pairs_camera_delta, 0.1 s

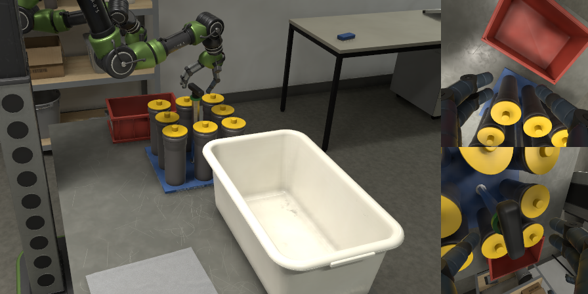R -84 -216 1776, -47 77 43, -80 -17 -58, 90, tips 0 -54 146, 12 52 147, -12 53 146. L -320 -315 1920, -4 86 51, 71 -33 62, 53, tips 0 36 145, 12 -35 146, -12 -34 146. Base. Camera 1038, 4 -86 -50

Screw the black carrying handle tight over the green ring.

R: position x=+0 y=+0 z=+0 grip=-16 thumb thumb_x=+0 thumb_y=+10 thumb_z=+0 index index_x=+0 index_y=-10 index_z=+0 middle middle_x=+0 middle_y=-10 middle_z=+0 | L: position x=+0 y=+0 z=+0 grip=+1 thumb thumb_x=+0 thumb_y=+0 thumb_z=+0 index index_x=+0 index_y=+0 index_z=+0 middle middle_x=+0 middle_y=+0 middle_z=+0 | base forward=+0 left=+0 turn_left=+0.0
